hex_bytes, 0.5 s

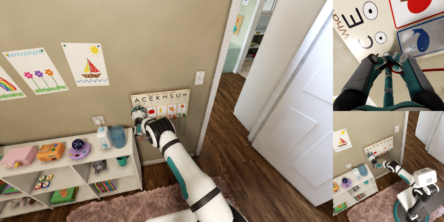R -227 695 869, -20 0 98, -93 31 -19, 10, tips 0 -12 146, 15 -5 146, 9 12 146, -6 10 148, -10 -3 146. Base. Head -12 40. Camera 1668, 0 64 77, 100 0 0

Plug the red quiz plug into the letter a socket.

800800800800800800FFE800800800800800800800800800800800800800800800800800800800800
